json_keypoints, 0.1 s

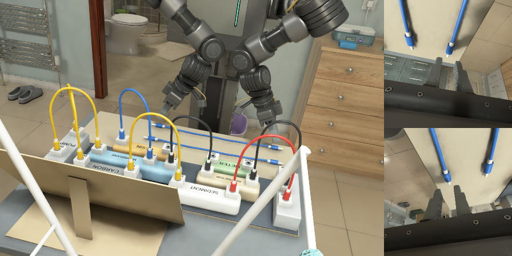R 400 -97 65, 2 -49 -87, 100 4 0, 23. L 388 288 63, -1 48 -87, -100 -3 0, 23. Base. Camera 1370 210 648, -83 -17 -53, -25 96 9
{"right": {"points": [397.5, -37.7, 168.9, 378.7, -97.9, 64.5, 422.0, -96.1, 64.7]}, "left": {"points": [389.5, 230.1, 168.4, 366.1, 287.4, 63.3, 409.4, 288.9, 63.4]}, "base": [0.0, 0.0, 0.000]}

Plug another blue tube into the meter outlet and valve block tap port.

{"right": {"points": [398.8, -38.3, 163.2, 380.0, -98.2, 58.7, 423.4, -96.5, 58.9]}, "left": {"points": [389.3, 230.0, 162.4, 366.0, 287.9, 57.6, 409.3, 289.3, 57.7]}}
